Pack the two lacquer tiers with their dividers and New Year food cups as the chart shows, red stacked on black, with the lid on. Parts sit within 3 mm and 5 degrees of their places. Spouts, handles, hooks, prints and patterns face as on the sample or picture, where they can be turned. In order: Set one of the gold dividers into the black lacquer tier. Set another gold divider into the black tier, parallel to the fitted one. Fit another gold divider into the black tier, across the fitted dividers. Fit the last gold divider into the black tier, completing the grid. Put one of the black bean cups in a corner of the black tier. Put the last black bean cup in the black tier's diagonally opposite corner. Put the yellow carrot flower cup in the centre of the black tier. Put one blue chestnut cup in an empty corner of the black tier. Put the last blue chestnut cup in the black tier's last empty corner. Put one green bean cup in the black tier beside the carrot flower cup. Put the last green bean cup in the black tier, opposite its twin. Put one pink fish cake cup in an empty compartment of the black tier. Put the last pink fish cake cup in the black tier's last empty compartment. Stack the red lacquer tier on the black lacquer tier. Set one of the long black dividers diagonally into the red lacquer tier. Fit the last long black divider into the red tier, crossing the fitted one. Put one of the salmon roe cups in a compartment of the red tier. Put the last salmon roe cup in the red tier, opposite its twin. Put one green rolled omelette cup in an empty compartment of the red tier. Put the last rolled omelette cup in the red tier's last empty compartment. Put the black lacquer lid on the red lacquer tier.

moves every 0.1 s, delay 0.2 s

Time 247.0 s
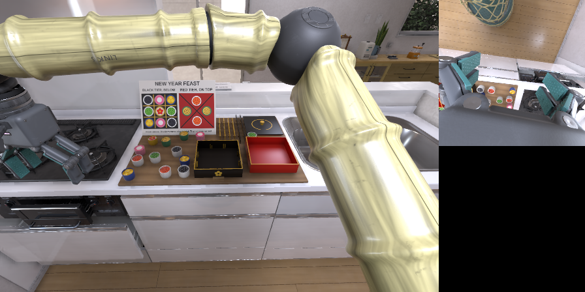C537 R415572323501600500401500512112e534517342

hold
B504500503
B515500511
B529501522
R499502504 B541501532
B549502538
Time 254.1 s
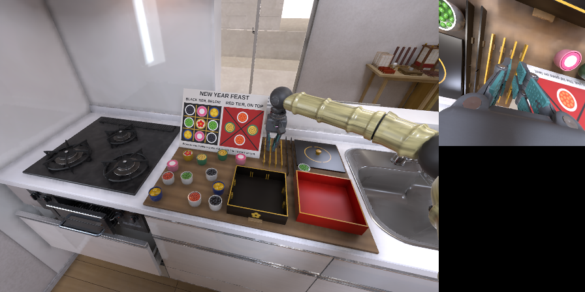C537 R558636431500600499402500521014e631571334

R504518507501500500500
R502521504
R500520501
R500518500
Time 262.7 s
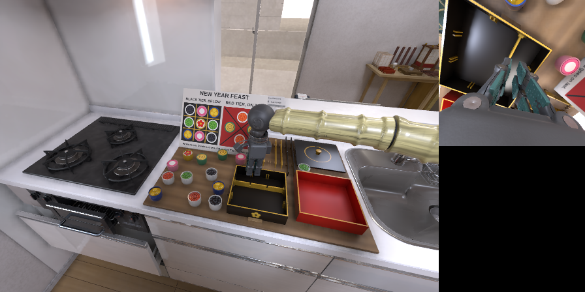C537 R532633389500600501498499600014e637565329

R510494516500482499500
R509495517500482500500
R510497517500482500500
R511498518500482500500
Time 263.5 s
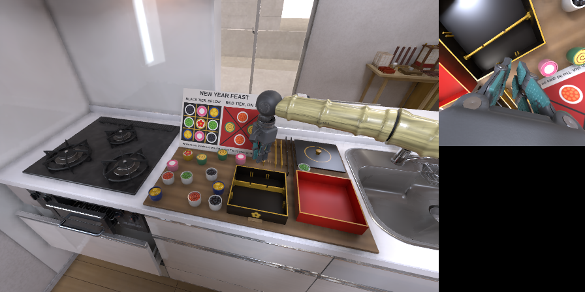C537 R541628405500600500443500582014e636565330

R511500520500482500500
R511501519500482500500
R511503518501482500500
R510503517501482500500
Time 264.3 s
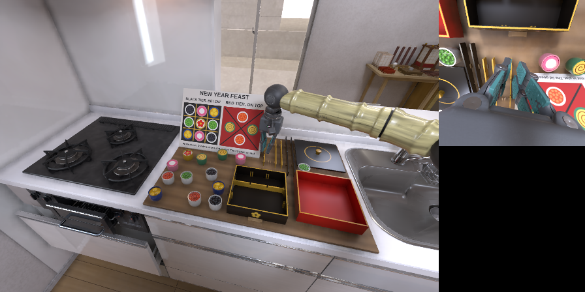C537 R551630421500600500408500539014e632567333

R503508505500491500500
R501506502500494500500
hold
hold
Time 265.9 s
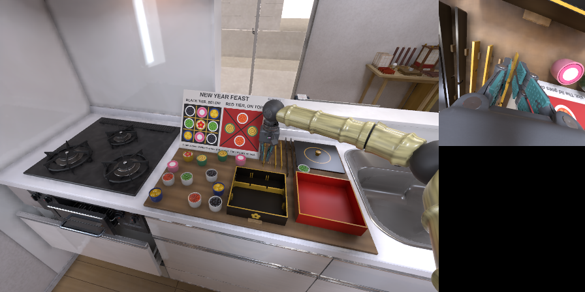C537 R552649427501600500402501521014e630578335

R500503500
R499501500500500500495
hold
R498499500500500500486
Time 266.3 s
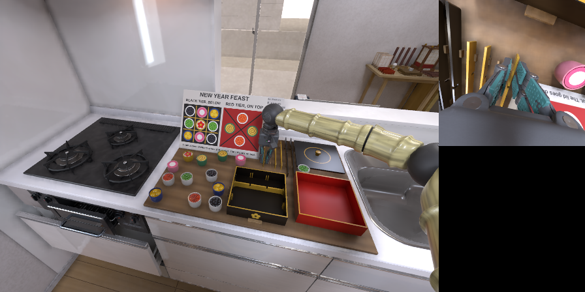C537 R552651427501600500402501521014e630579335

hold
hold
hold
hold
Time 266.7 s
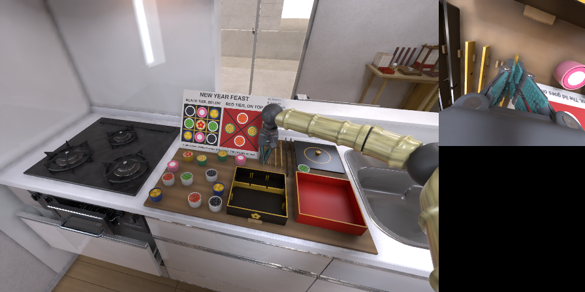C537 R552651427500600500402500521003e629579336

hold
R500495500
R500488500500501500500
R499480499500504500500e501494499
R498476498500509500500e502491498
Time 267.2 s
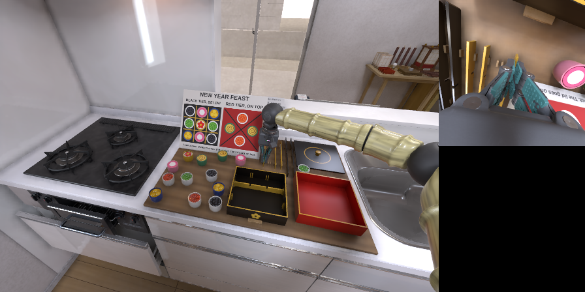C537 R552650427500600500402500521003e629578335

R496473494500513500500e503487497
R494470491501516499500e503484497
R491475487501518499500e504490497
R489480484500518500500e504491497
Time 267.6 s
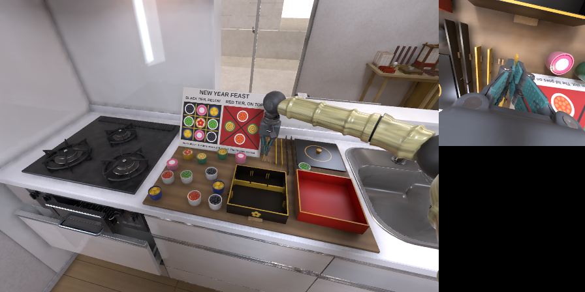C537 R550635425501600501408500539003e631570334

R488485481500518500500
R488488479500518500500
R487488478500518500500
R485490476500518500500
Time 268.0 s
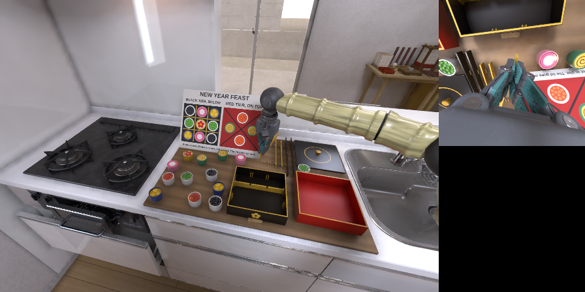C537 R546630417502600502422500563003e633568333

R484494475500517499500
R483495473500517499500
R482497472500518500500
R482498471500518500500e499499500
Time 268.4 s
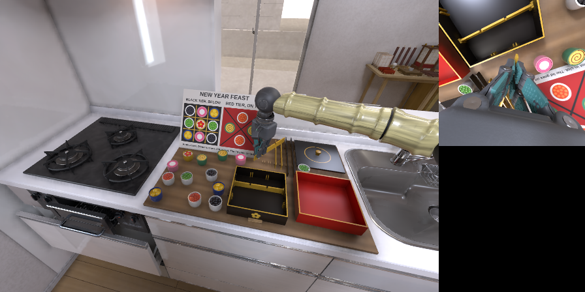C537 R540627407503600502440500580003e634565332

R482500471500518499500
R482501471500518499500
R482500471500518500500
R482501471499518500500
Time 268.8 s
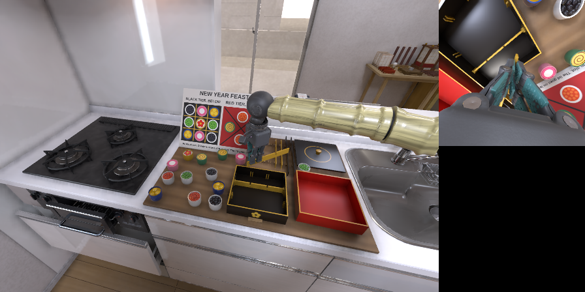C537 R531626393505600502467499594003e633562331

R483503472499518500500e496500503
R484505474500518499500e495502504
R485507475500518499500
R486508477500517500500
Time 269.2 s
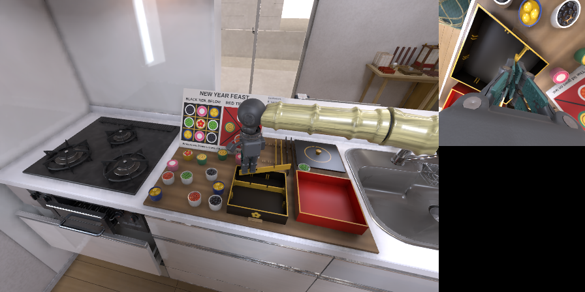C537 R525627382505600501490499600003e632561332

R488510481499515500500
R491513486499513500500
R495513493500509500500
R498510498500504500500
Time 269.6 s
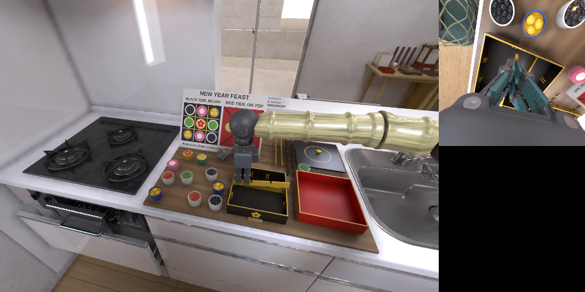C537 R519631372506600500515500599003e630561334

R500505499
hold
R500500500
hold
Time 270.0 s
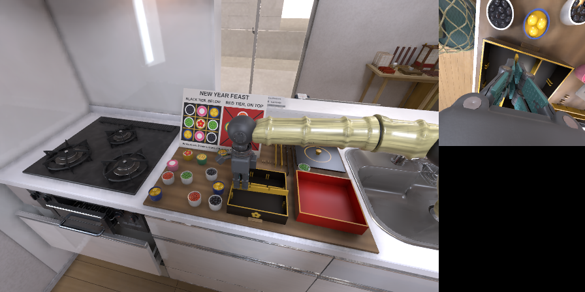C537 R519634371506600499521500598003e629563335

hold
R500501500500501501500
R500503500
R500507500500500500500
R499509500500500498500
R497507501500500499500
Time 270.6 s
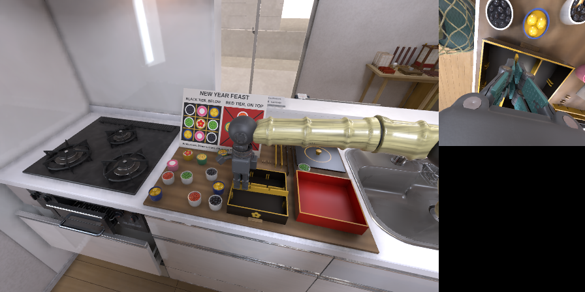C537 R519635371505600499522500598003e630564335

R497504501501500502500e503508499
R499503500501500504500
R501503500501500506500
R501505500501500505500
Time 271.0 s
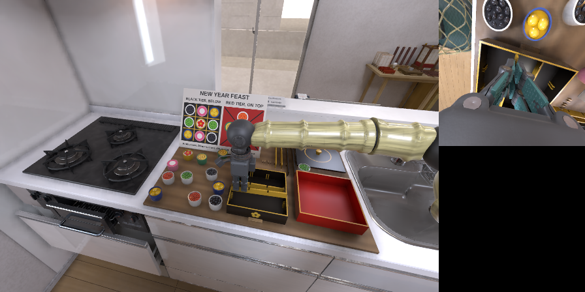C537 R518638372505600500521499598003e630567334

R501507499501500504500
R501509499
R500509500
R499510500
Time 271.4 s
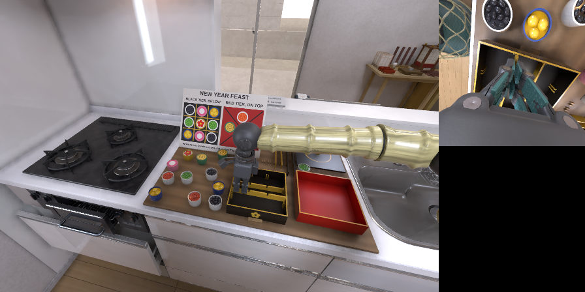C537 R519640371498600501521500598003e634569332

R499511500
R500511500
R500510500
R500507500
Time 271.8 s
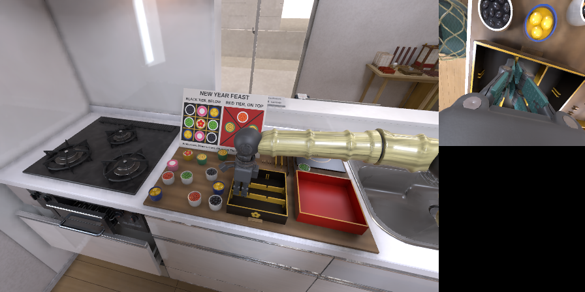C537 R519645372497600501521500598003e634571332

R500504500
R499502500
hold
hold
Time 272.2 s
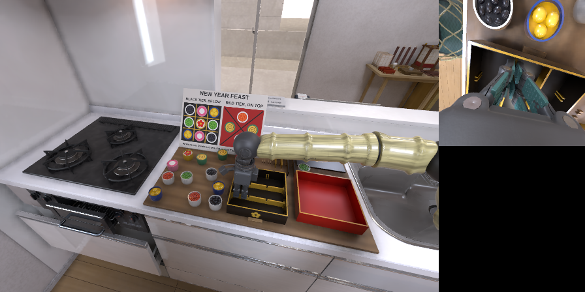C537 R519648372499600501521500598003e633572333

hold
R500501500500500501510
R500501500500500501508
hold
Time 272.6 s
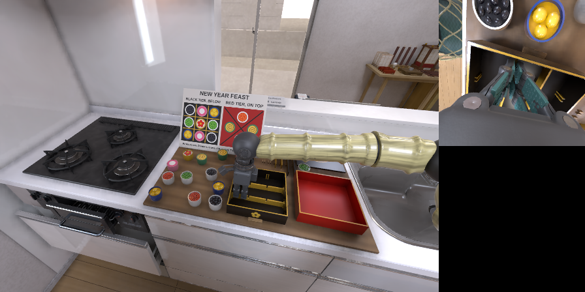C537 R519648372499600501521500598009e633572333

hold
hold
hold
R499494500
R500488501
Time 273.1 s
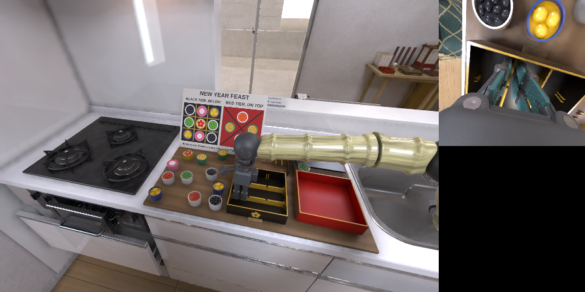C537 R519649372498600501521500598014e633573333

R500480501e500492499
R500475501500502500500e502490498
R503474504500507500500e503488497
R508474509500512499500e502487497
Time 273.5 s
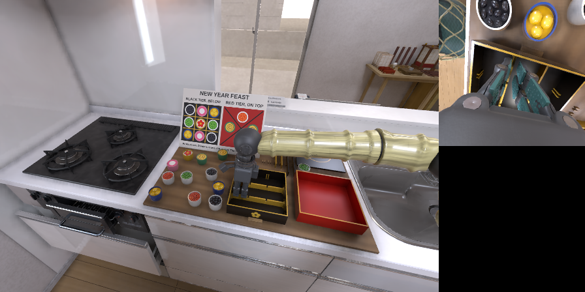C537 R519642372498600501522500598014e634569332

R514478515499516499500
R519483522500518500500
R523487526500519500500
R525490528500519500500
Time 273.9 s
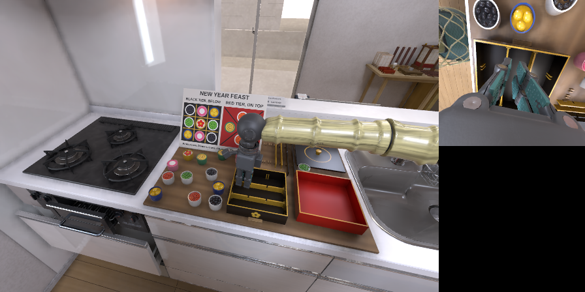C537 R523632377498600501541500591014e636564330

R525494530500519499500
R527496531500519499500e505501496
R528497532500518499500
R529499532500519500500
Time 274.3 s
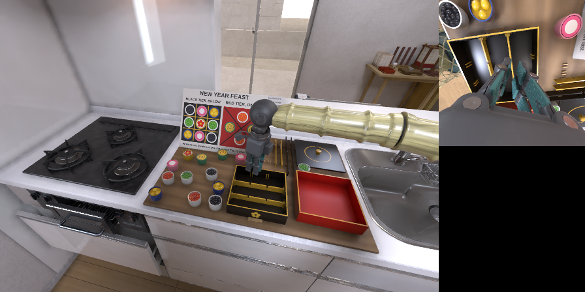C537 R533628388499600501563500578014e638562328

R529499533500519500500
R528500534501519499500
R527500534501519499500
R527500534500518499500e497504503
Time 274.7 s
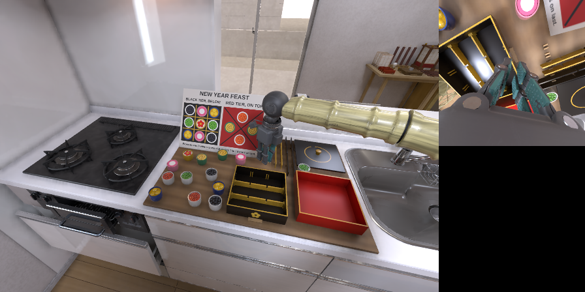C537 R547627404499600501584500554014e640563326

R527499535500518499500
R525500535501519500500
R523500536501519500500
R520500537500519499500
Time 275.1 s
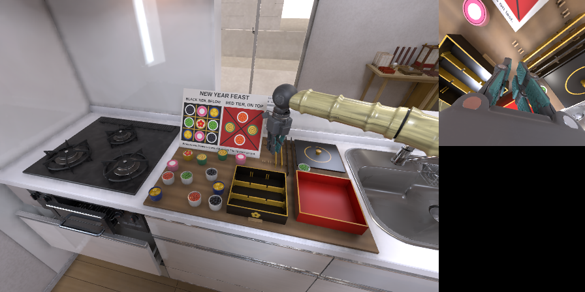C537 R559627420500600500596500528014e638564328

R514502538500519499500
R508505537500518499500
R503512528501516499500
R500519519501514499500e486513511
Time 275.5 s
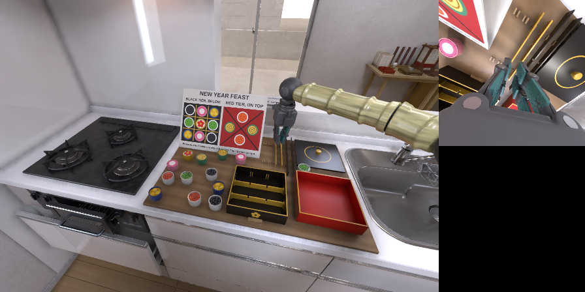C537 R567628434500600500600500502014e632564333

R500519509501510500500
R499514503501506500500
R500507500
hold
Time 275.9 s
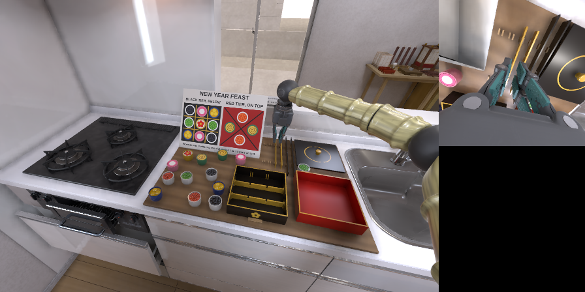C537 R568635443500600500598500480014e626569338

R499500500500500500500
hold
hold
R500503497
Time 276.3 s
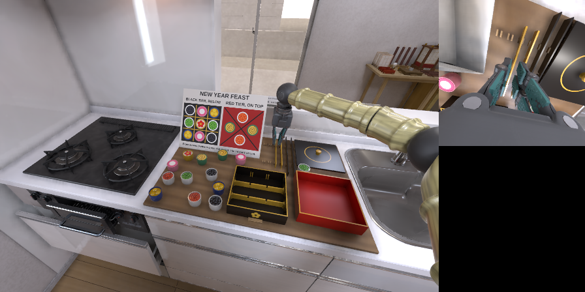C537 R568636444500600500598500479014e625569338

R501507494
R502513492
R501518492
R500520494
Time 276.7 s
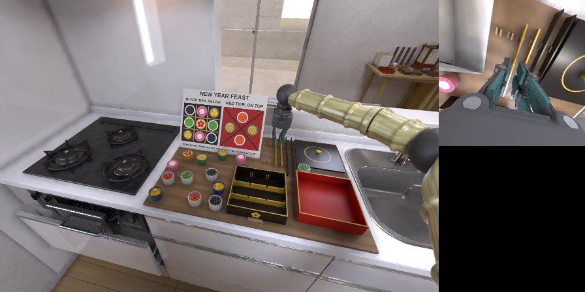C537 R568639442500600500598500479014e627570337

R499520497
R499518499
R499515500
R500511500
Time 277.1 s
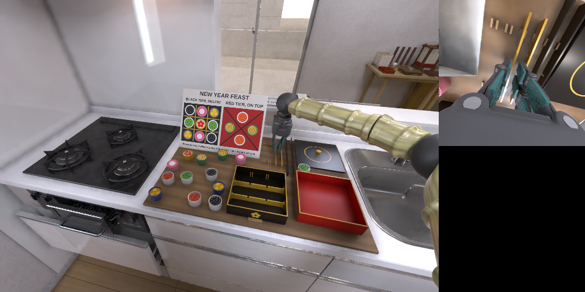C537 R569648440500600500598500479014e628574336

R500508500
hold
hold
R499499500500500499486
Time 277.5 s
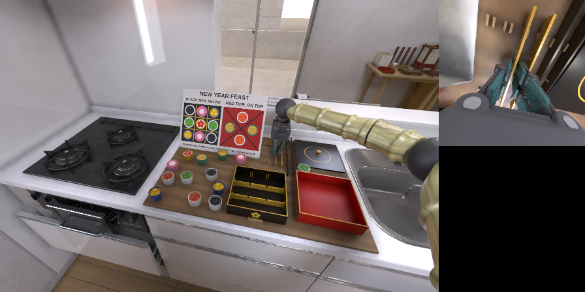C537 R569652440500600500598500479014e628576337

hold
hold
hold
hold
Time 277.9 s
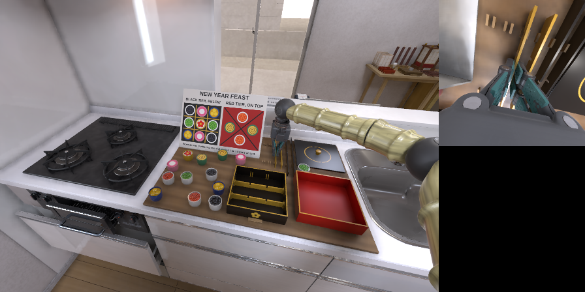C537 R569652440501600500598499479004e628576337

hold
R500494500
R500487500
R499477498
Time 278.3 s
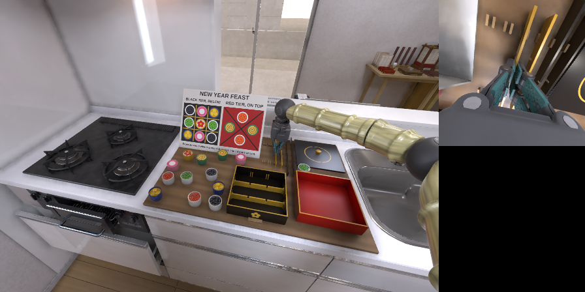C537 R569651440501600500598499479003e628575337

R498469495
R494462486499500500500
R491460475e513484490
R487466465498500500500e516486487
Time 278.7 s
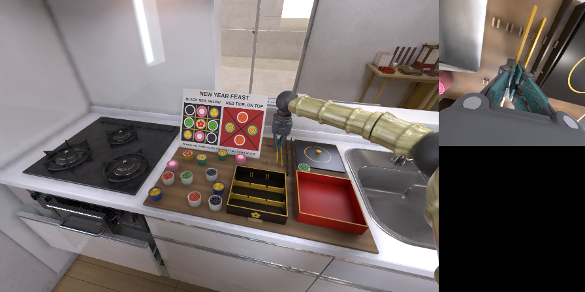C537 R568641439501600500598499479003e629571336

R485475458498500501500
R483484454
R482490451498500501500
R481495451
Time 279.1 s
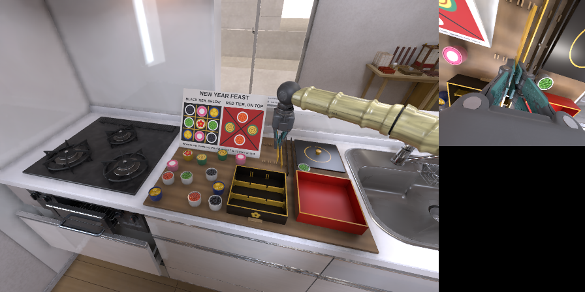C537 R562627420501600499598499479003e638562328

R481499450497500501500e515499486
R482501450e513502488
R482503451e512503489
R482506451498500500500
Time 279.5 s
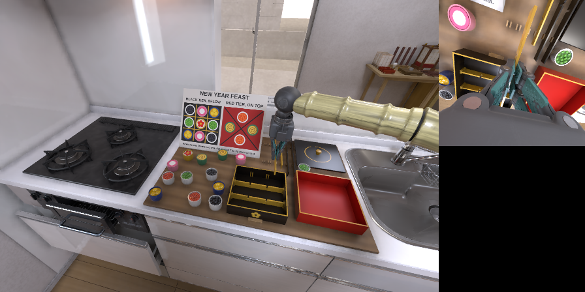C537 R554626399500600497598499479003e645561321

R482509452
R484514460498501501500
R488518469
R493517482498500501500
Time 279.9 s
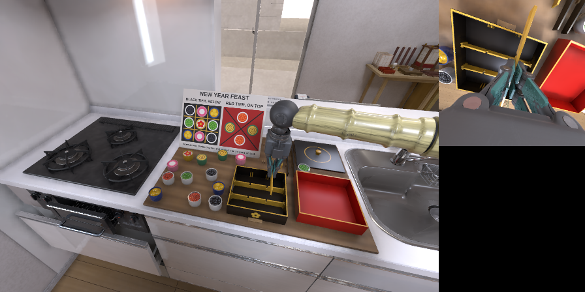C537 R547629381500600496598499479003e648561318

R497513493
R499507498e501508500
R499502500
hold
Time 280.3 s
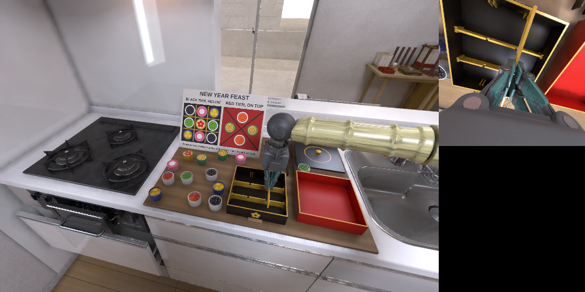C537 R545636374499600494598500479003e650565317

hold
R499502500
R500504501499500500500
R500506501498500500500
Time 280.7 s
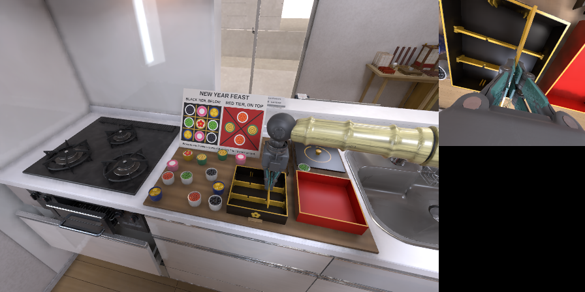C537 R545636374499600494598500479003e650565317

R500507501498500501500
R500507502
R500505502502500499500
R499505501504500499500
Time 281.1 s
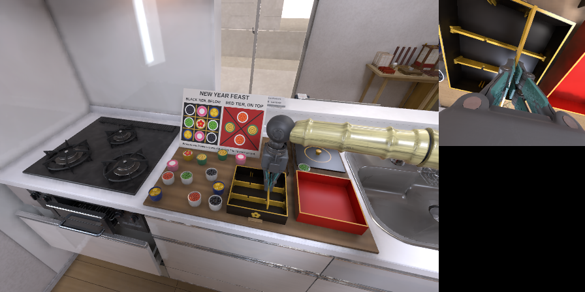C537 R545639375498600492598500479003e649566318

R499506500506500499500
R500508499505500499500
R500509499503500499500
R499510499
